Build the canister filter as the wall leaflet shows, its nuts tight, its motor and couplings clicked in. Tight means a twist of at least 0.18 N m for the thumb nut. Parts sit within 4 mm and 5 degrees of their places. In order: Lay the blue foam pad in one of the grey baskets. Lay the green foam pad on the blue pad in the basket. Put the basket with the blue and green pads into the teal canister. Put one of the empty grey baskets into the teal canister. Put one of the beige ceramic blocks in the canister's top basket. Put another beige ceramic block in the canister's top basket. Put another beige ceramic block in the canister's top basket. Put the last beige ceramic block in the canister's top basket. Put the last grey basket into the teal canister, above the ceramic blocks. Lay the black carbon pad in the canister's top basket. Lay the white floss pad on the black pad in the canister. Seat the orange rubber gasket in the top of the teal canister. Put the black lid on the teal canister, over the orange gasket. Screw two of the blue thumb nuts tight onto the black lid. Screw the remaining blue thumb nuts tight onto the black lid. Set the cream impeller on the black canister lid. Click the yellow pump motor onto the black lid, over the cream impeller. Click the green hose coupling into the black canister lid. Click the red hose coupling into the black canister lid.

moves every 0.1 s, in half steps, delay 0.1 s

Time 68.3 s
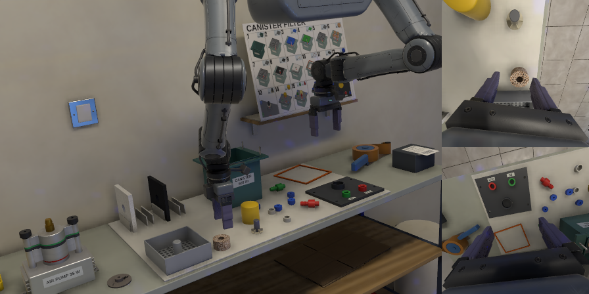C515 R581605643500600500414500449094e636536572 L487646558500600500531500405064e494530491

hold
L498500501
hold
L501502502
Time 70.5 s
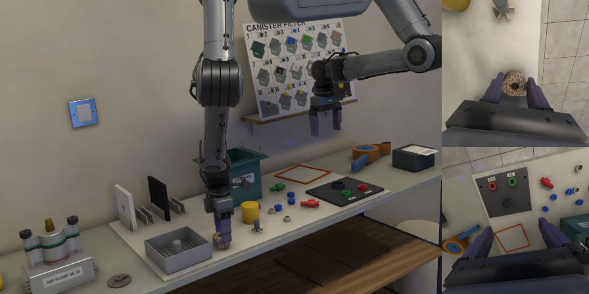C515 R581605643500600500414500449094e636536572 L487650557500600500527500404047e494532493

L509432554500532503500e466494498
L512432574498544504500
L513436583498552504500
L515438589498554504500
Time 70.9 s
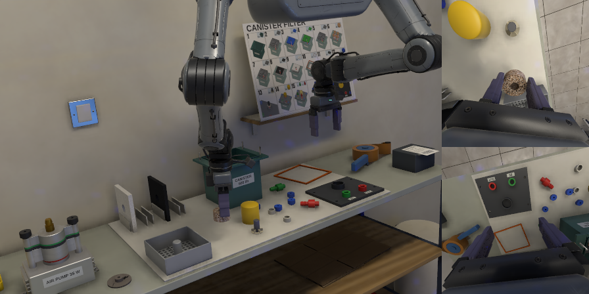C515 R581605643500600500414500449094e636536572 L488636569497600499501499400047e488531494

L515438589498554504500
L514438587497554502500
L515440589497554502500
L516444593498556501500
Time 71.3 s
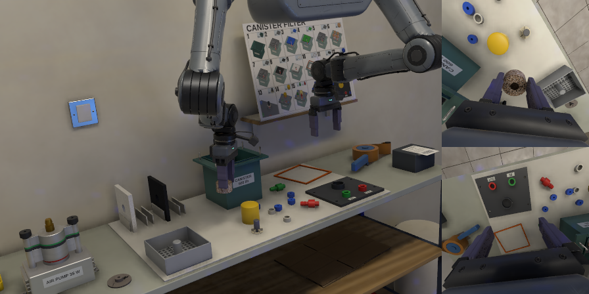C515 R581605643500600500414500449094e636536572 L492621592494600499455497411047e486541507

L514450597498558501500
L514458600498560501500
L511466603498560501500
L509476604497560500500
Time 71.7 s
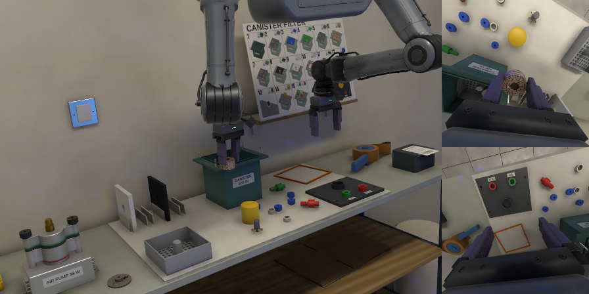C515 R581605643500600500414500449094e636536572 L495611614493600501420495441047e496550527

L509488607496562498500
L509496607496562495500
L506502606496562495500
L507506605498562494500
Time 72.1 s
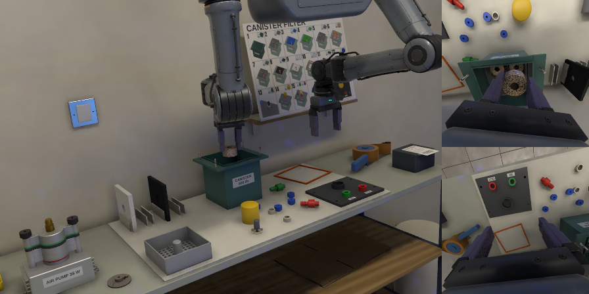C515 R581605643500600500414500449094e636536572 L497610638497600501401497485047e500553553

L507506601498558494500
L504508578499546496500e473482593
L502510552500530497500
L500506523499516498500
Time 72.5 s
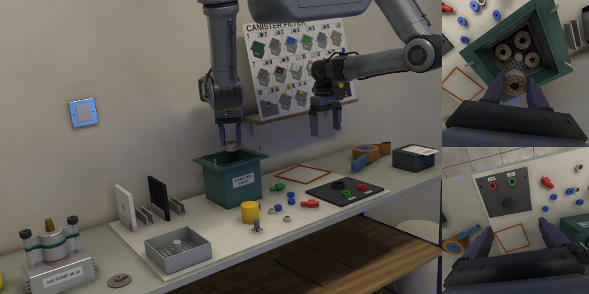C515 R581605643500600500414500449094e636536572 L498612655500600500402500518047e497550570

L499502506500504500500
hold
L499500498
hold
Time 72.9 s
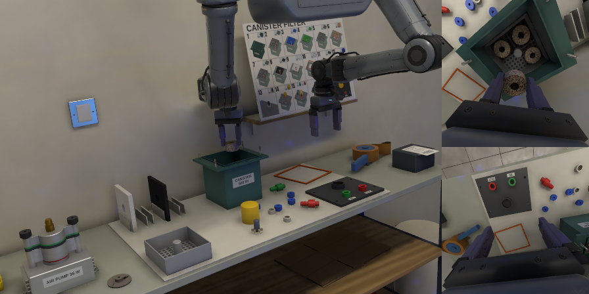C515 R581605643500600500414500449094e636536572 L498612656500600500403500523047e494549574

L502504499
L502512499
L500536500
L501560502
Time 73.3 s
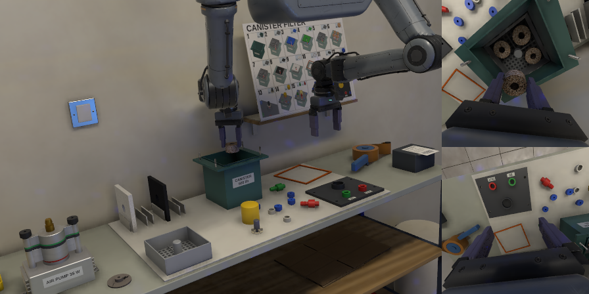C515 R581605643500600500414500449094e636536572 L498616656500600500403500522047e491549574

L500576500
L500582500
L499578498
L500566500
